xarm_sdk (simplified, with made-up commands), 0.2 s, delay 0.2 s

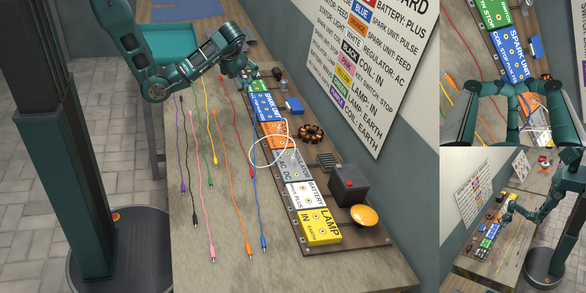R 495 131 146, 53 11 -84, 58 -77 26, 1, tips 0 -5 133, 9 5 137, -9 5 137. Base. Camera 233 -894 755, 13 75 -65, 99 -14 3
arm.set_servo_cartesian([495.5, 131.2, 145.5, 162.7, -28.0, 45.1])
arm.set_gripper_position(4)
arm.move_thumb(0.0, -5.1, 133.1)
arm.move_index(8.9, 5.1, 137.4)
arm.move_middle(-9.1, 5.3, 137.3)
base.move(0.0, 0.0, 0.0)

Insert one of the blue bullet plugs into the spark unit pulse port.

arm.set_servo_cartesian([522.4, 133.3, 151.7, 145.9, -24.1, 62.0])
arm.set_gripper_position(0)
arm.move_thumb(0.0, 2.9, 127.2)
arm.move_index(-8.6, -4.9, 121.7)
arm.move_middle(8.3, -4.7, 121.6)
